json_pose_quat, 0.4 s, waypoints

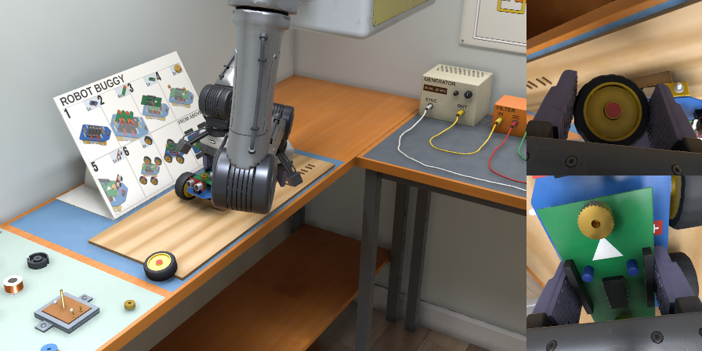R 339 -14 927, 0 0 -100, 99 -14 0, 63. L 214 -3 946, 27 -19 -94, 57 82 0, 64. Base. Camera -602 1199 1672, 51 -74 -44, -83 -56 -1
{"right": {"position": [0.339, -0.014, 0.927], "rotation": [0.001, -0.757, -0.654, 0.001], "gripper": 0.063}, "left": {"position": [0.214, -0.003, 0.946], "rotation": [0.159, 0.296, 0.940, -0.052], "gripper": 0.064}, "base": [0.000, 0.000, 0.000]}

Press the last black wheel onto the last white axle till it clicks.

{"right": {"rotation": [0.004, -0.756, -0.654, 0.003], "gripper": 0.048}, "left": {"position": [0.229, -0.048, 0.947], "rotation": [0.278, 0.089, 0.956, -0.025], "gripper": 0.052}}
